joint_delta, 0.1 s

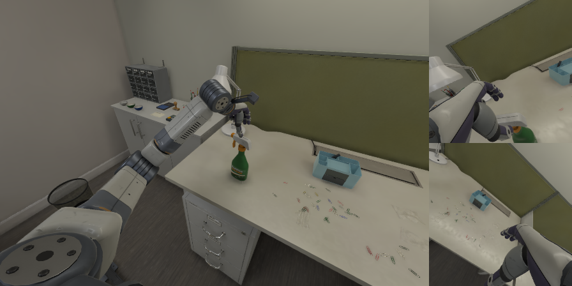R joints 90 80 -54 122 -96 92 -140, 450 -350 1086, 0 0 -100, 100 0 0, 96, tips 15 -12 123, 21 106 124, 4 106 125, -13 107 122, -28 104 102. L joints 59 39 -31 100 43 -85 43, 661 240 1023, 23 -21 -95, -97 -13 -20, 63, tips 15 -8 124, 24 -85 125, 7 -86 125, -10 -40 66, -22 -39 60. Torso joints 608. Base. Head 31 35. Camera 125 46 1338, 70 43 -57, 52 -85 0

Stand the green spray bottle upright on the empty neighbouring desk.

L544484467441540475404501t500500500i500500500r500500500l500500500
